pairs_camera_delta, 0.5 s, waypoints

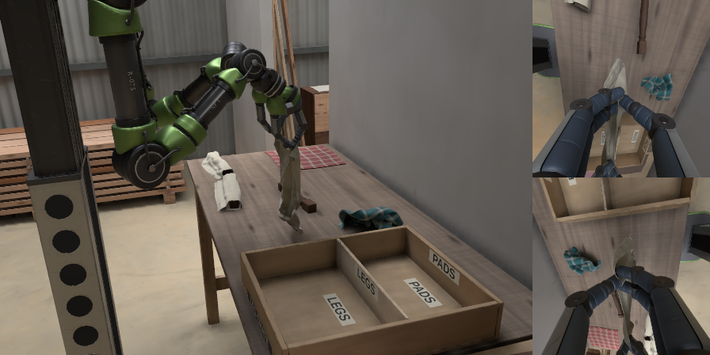R 68 -88 1278, 21 90 38, -95 28 -15, 0, tips 0 -4 144, 12 2 144, -12 2 145. L 28 -140 1424, 21 90 39, 93 -30 20, 0, tips 0 5 146, 12 -4 147, -12 -4 147. Base. Camera 685, -4 -94 -35

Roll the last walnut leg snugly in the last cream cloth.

R: position x=+39 y=+1 z=+2 rotation rx=+0.0 ry=+1.0 rz=-1.3 thumb thumb_x=+0 thumb_y=+24 thumb_z=-17 index index_x=+0 index_y=-17 index_z=-9 middle middle_x=+0 middle_y=-20 middle_z=-11 | L: position x=+38 y=-1 z=+4 rotation rx=+0.6 ry=+0.6 rz=-1.2 grip=+1 thumb thumb_x=+0 thumb_y=-10 thumb_z=-4 index index_x=+0 index_y=+9 index_z=-4 middle middle_x=+0 middle_y=+9 middle_z=-4 | base forward=+0 left=+0 turn_left=+0.0
